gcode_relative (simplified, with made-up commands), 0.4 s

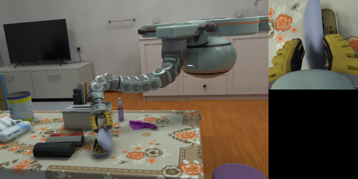R 760 119 84, 21 70 -69, 86 -47 -20, 34. Camera 1170 1062 487, -51 -83 -24, -84 54 -7

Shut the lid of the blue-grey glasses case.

G91 G1 X8.3 Y-10.0 Z11.9 A-4.2 B-6.9 C0.4 S32.9
